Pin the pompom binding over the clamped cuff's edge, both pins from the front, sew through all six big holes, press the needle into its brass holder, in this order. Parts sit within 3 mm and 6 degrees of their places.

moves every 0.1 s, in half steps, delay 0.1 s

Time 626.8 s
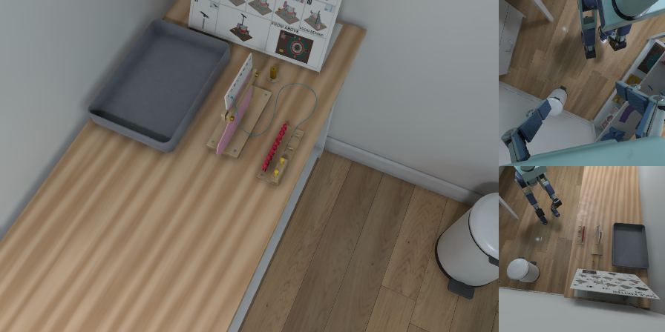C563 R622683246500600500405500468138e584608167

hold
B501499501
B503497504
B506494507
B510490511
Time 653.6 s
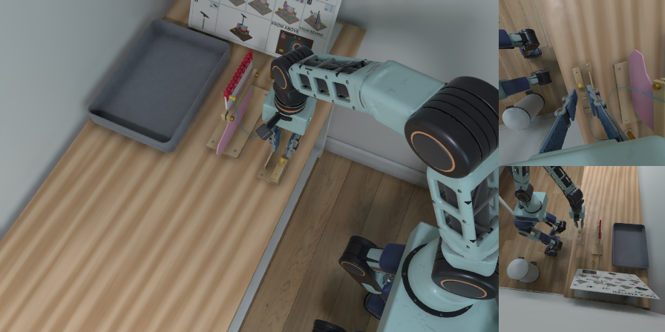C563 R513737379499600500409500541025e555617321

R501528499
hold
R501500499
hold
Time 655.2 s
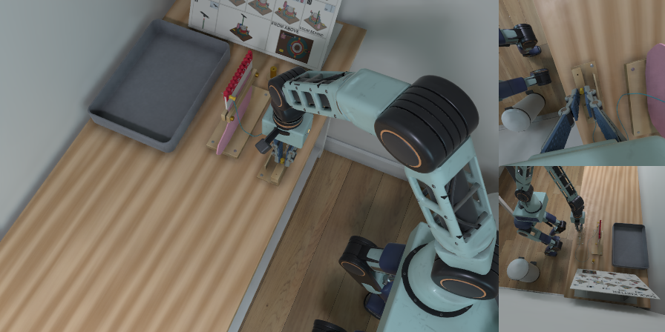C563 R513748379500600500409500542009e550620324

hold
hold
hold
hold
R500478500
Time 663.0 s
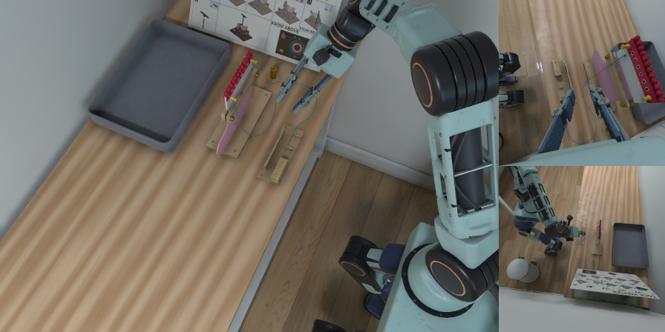C563 R518724403454584471415468542035e561625348

R506526483472496476500
R503528483472496479500
R502534484472496485500
R503542486472498491500
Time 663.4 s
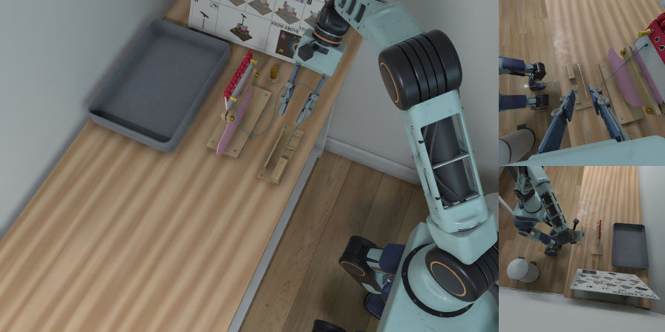C563 R519730400470583452410492543035e554635357

R500550489470502500500
R499556490469504510500
R496556493471504513500
R497548494476504512500
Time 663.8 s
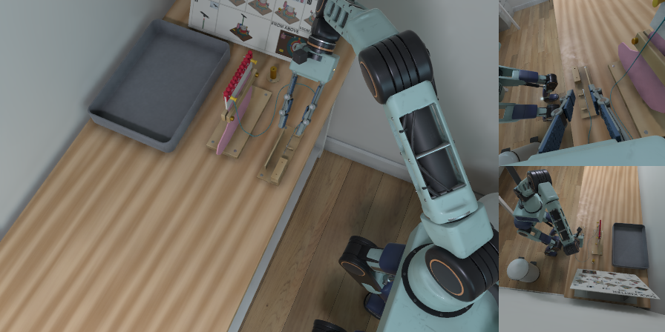C563 R519741398468569435410500544035e553649370

R499526496487502507500
hold
hold
R500500500
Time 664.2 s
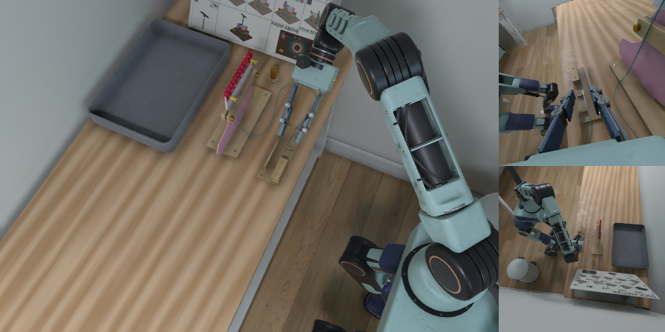C563 R519746397464562430411500546035e554654373

R500502500500502500474
R499510499
R499518499
R499522499
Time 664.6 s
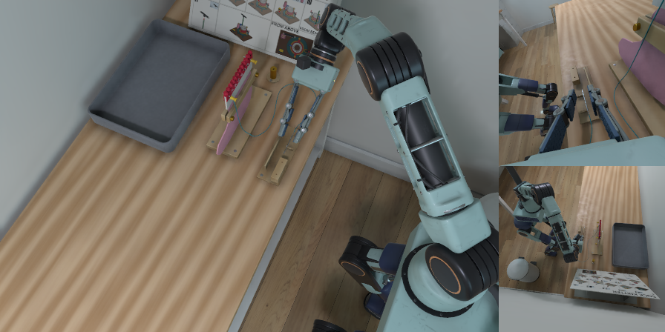C563 R518748397464562430411500546017e554655374

R499520499
R500520500e490512501
R500518500
R497516500
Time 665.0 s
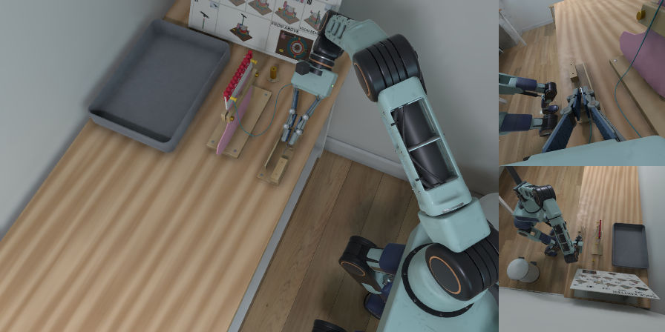C563 R518752396464562430411500546008e552657375

R500514500
R500508500
hold
R500508500501500499493
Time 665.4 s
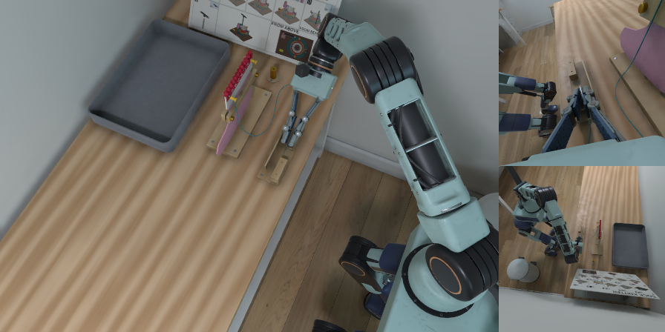C563 R518753396464561430411500546008e552658375

hold
hold
hold
hold
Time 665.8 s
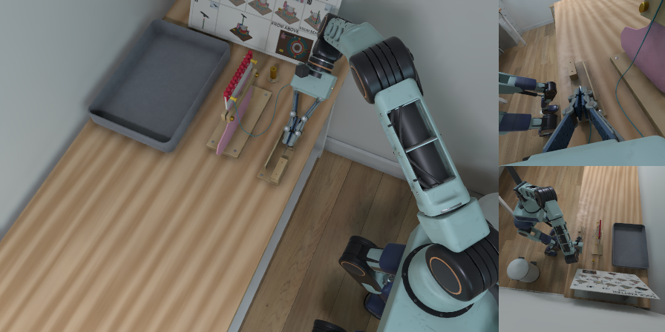C563 R518754396464562430411500546002e552658375

hold
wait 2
R499496501
R499484501
R503476500
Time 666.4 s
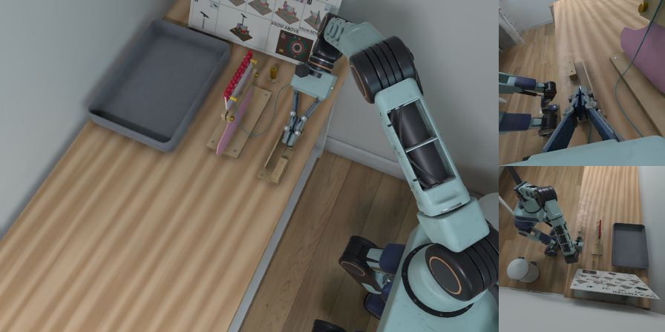C563 R518752397464562431411500546002e552657374

R507478502
R511490503
R516502502
R511512500
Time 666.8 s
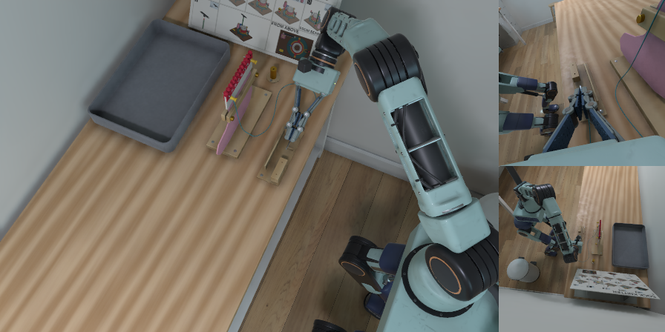C563 R520750397464562431411500546002e554655374

R506514500
R500510500
R500502500500500500510
R500500500500500500509
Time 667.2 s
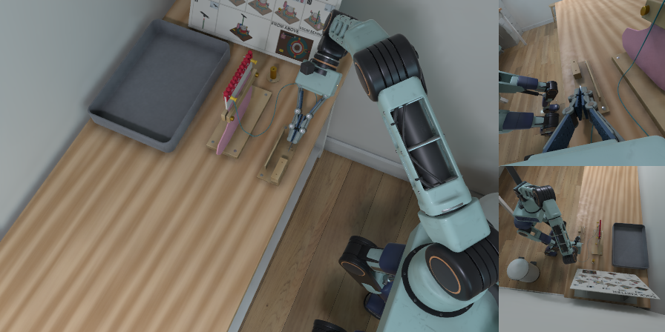C563 R521752397464562430411500546002e554657375

hold
hold
R500498500
R499484501503500500500
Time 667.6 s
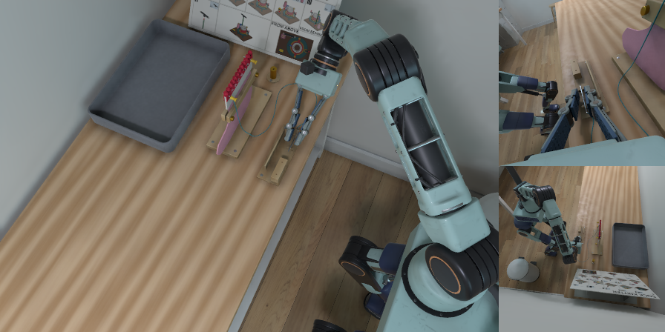C563 R521751397464562430411500546015e554656375

R499472501506500497500
R503480503514498492500
R503492506524498488500
R503498506530498485500
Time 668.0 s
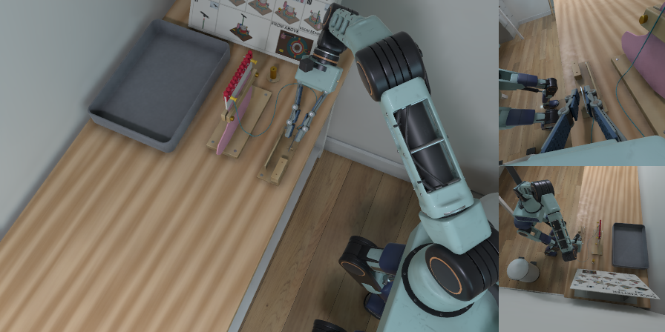C563 R521748398468571437411500546015e552649369

R504500507532498484500
R503502509532498484500
R504500507532498484500
R504500507530498485500
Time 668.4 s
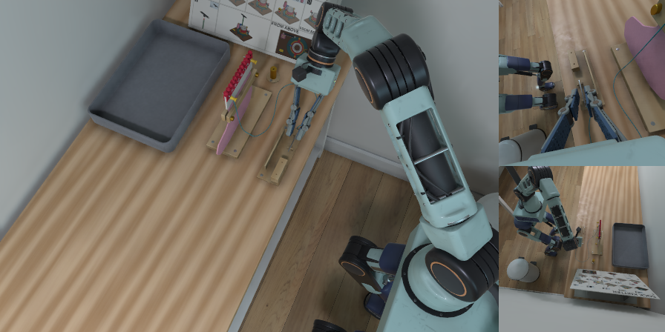C563 R522748399478587456410500544015e549639358

R503500509532498484500
R504500510532498484500
R504498507530498485500
R504498507530498485500
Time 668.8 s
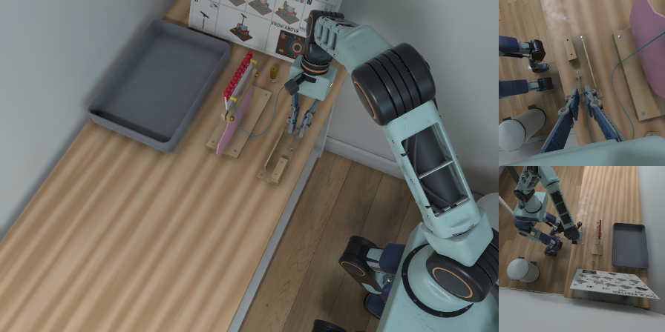C563 R523748401488597477410499543015e547631346

R504500507530498485500
R503500506527498485500
R503498506524498488500
R501500504514500492500
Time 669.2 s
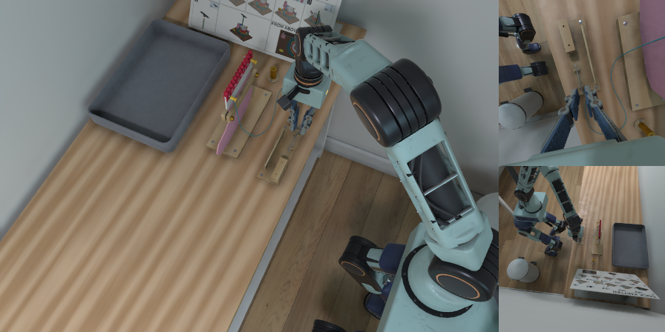C563 R524748403498600498409500542015e544627335

hold
hold
hold
R500514503501498499500
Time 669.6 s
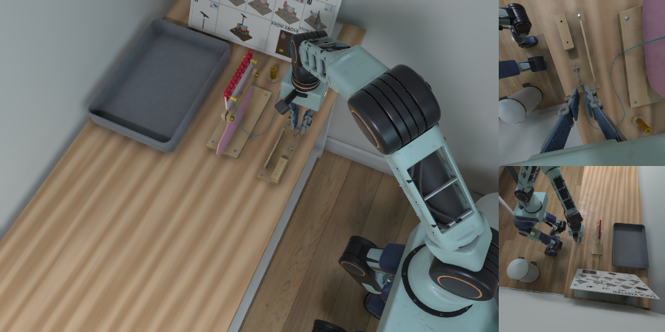C563 R524748403500600499409500542015e544627334

R501526507
R501528504
R501520501
hold
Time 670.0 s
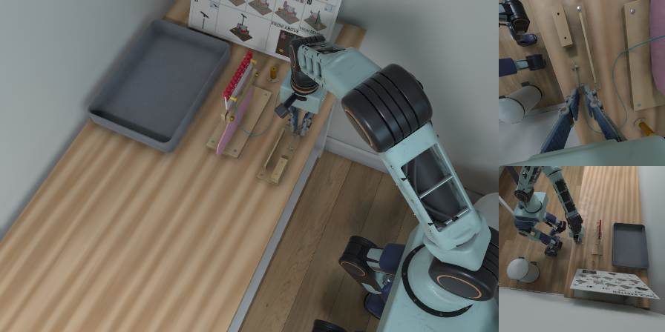C563 R524753404501600500409501541015e542629336

hold
R499500501
R500500500500500500485
R500500500e494500497
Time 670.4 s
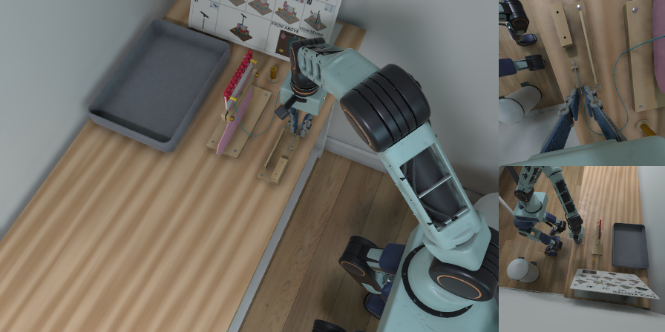C563 R524753404501600500409500541008e542629336

Re494500497
hold
hold
hold
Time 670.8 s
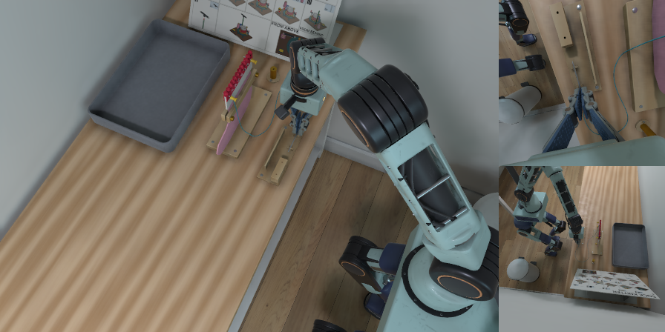C563 R524753404501600500409500541001e541630336

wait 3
R500478500
R500454500500502500500
R496440496500512500500
R493440493500522500500
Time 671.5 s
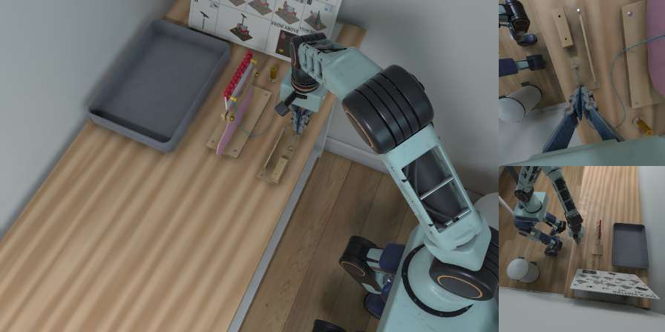C563 R524747404500600500410500543001e544626333

R489450491500530500500
R489466491500536500500
R488474490499538499500
R488474490499538501500
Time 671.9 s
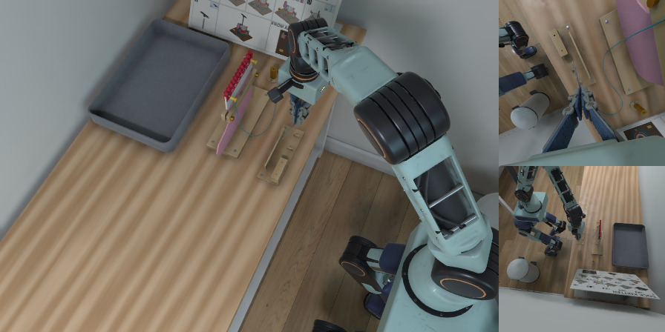C563 R522737402500600501422500563001e544624327

R489474488499538501500
R489474488500538500500
R488476490500538500500
R488474490500538500500
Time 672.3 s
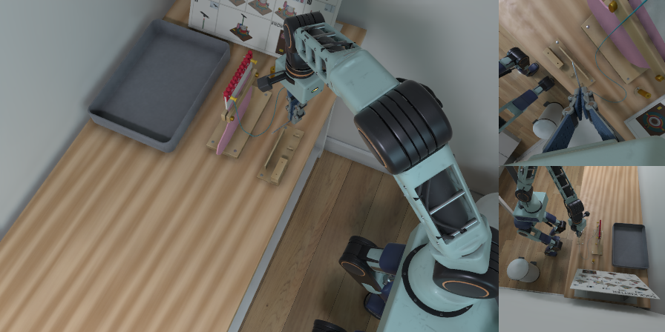C563 R519730399500600500447500585001e544623323

R488474490499538499500
R488474490499538499500
R490476490500538500500
R489474488500538500500e494500479
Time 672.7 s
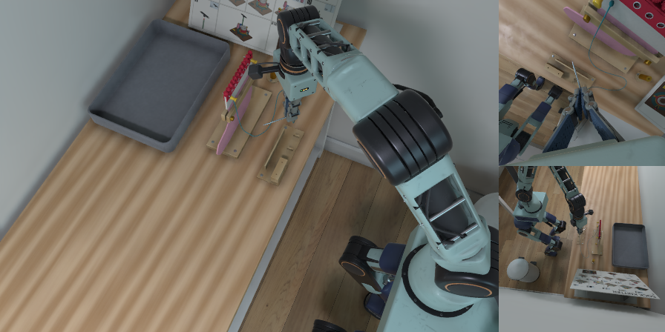C563 R516725397501600500470500595001e543622320

R488474490499538501500e492502480
R488476490499538501500
R490474490500538500500
R489474488500538500500
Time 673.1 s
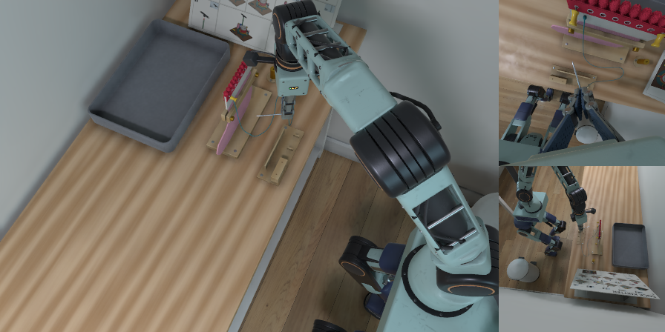C563 R514720395500600500499500600001e542622315

R488474490500538500500
R485474490499538499500
R473474495499538499500
R463474502500534500500
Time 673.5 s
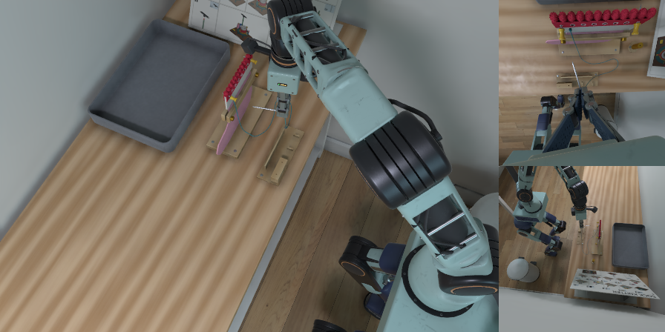C563 R511714392500600500528500596001e540623313

R457480510500522500500
R457486516499510501500
R473496512
hold
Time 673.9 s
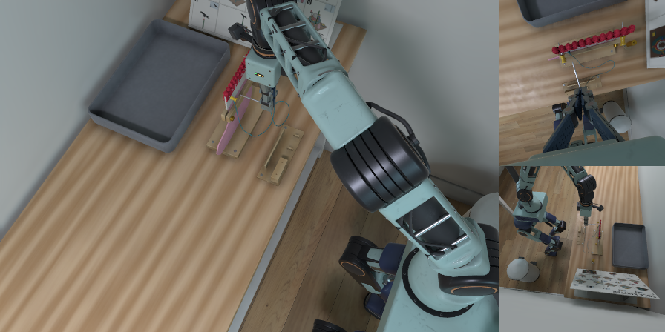C563 R502710395501600500541500591001e535627315

R500500500501500501500
hold
hold
hold
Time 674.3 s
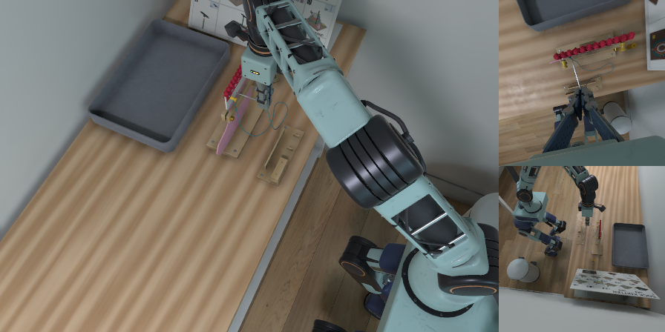C563 R502710395500600500541500591001e535627315

hold
hold
hold
hold
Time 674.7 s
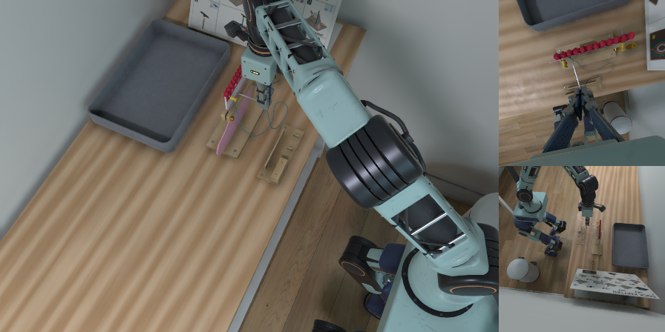C563 R502710395500600500541500591001e535627315

hold
hold
hold
hold
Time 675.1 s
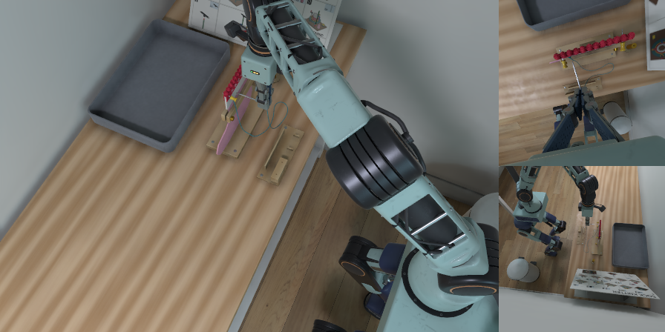C563 R502710395500600500541500591001e535627315

hold
hold
hold
hold
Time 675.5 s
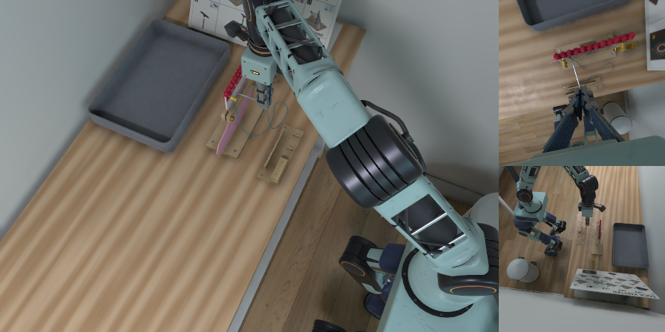C563 R502710395500600500541500591001e535627315

hold
hold
R493498504
R486496508500502500500
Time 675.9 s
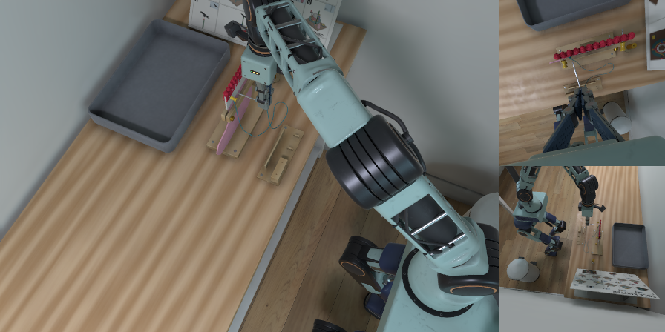C563 R502710395500600500541500591001e535627315

R483498511
R483500511
R489500505
hold
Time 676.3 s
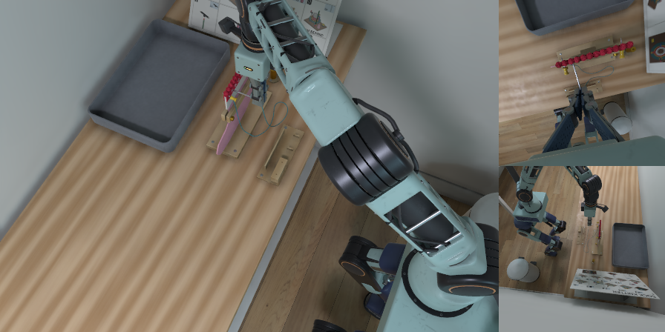C563 R498709397500600500542500591001e533630317

hold
hold
hold
hold
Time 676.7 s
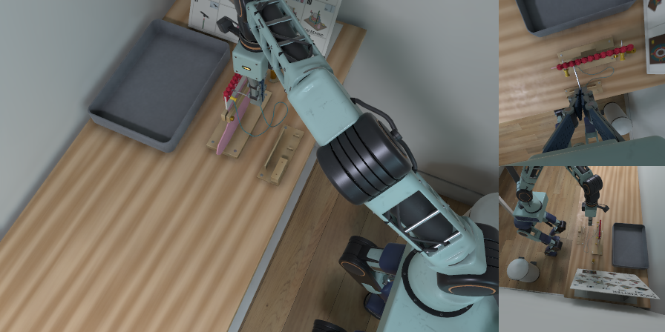C563 R498709397500600500542500591001e533629317

hold
hold
hold
hold
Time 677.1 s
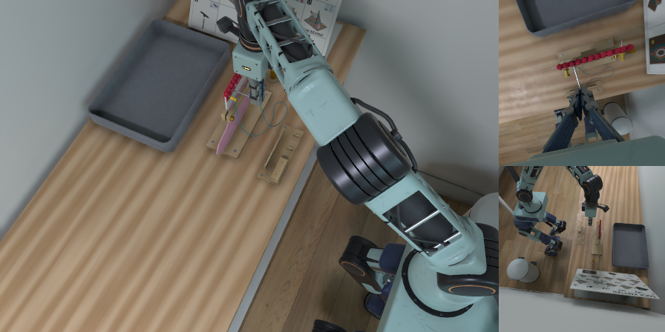C563 R498709397500600500542500591001e533629317

hold
hold
hold
hold
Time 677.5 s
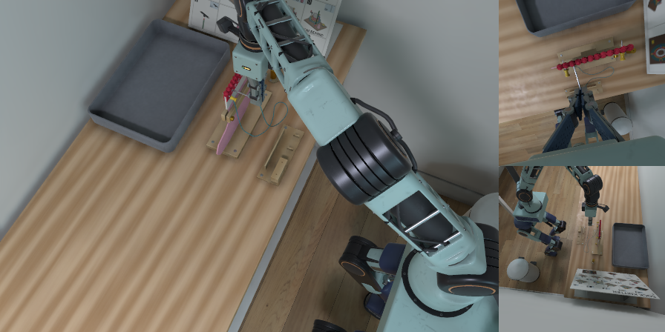C563 R498709397500600500542500591001e533629317

hold
hold
hold
hold
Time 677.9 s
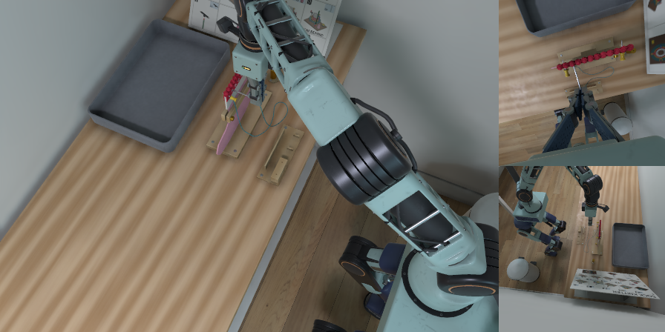C563 R498709397500600500542500591001e533629317

hold
hold
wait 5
R489500505
R476500512
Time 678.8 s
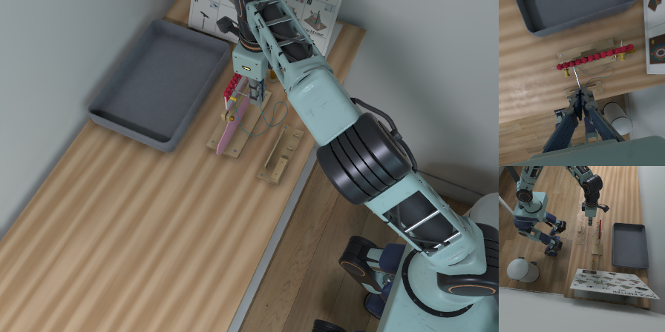C563 R497709397500600500542500591001e532630318

R470500515
R471500513
R478500509
R487500507
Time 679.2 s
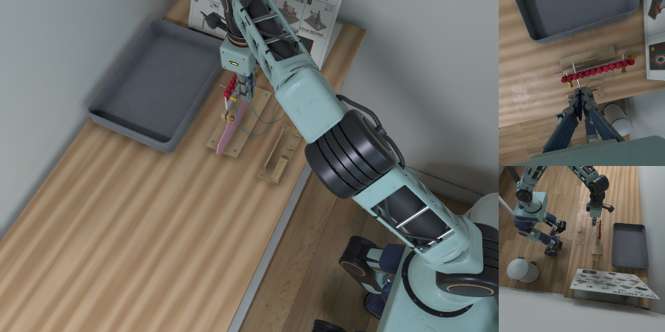C563 R491709400500600500542500591001e529634322

R494500503
R499500501500500500510
hold
hold
